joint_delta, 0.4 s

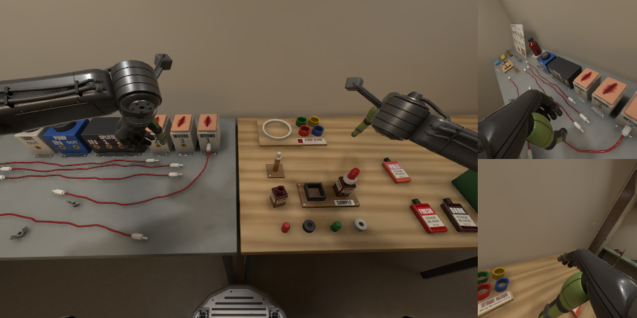R joints 72 66 -71 119 24 -91 104, 539 -368 224, 46 -9 -88, 56 -74 36, 96, tips 15 -12 123, 21 106 124, 4 106 125, -13 107 122, -28 104 102. L joints 100 46 -95 116 69 -105 143, 476 221 207, 19 -19 -96, -32 -94 12, 24, tips 15 -27 124, 21 -66 125, 4 -67 125, -13 -67 122, -28 -69 109. Torso joints 461. Base. Head 0 50. Camera 100 -1 575, 64 0 -77, 0 -100 0

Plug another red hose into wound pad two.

R500500500501500500500500t500500500i500500500m500500500r500500500l500500500 L481528481523438567389499t500500500i500500500m500499500r500499500l500500500 B500500500
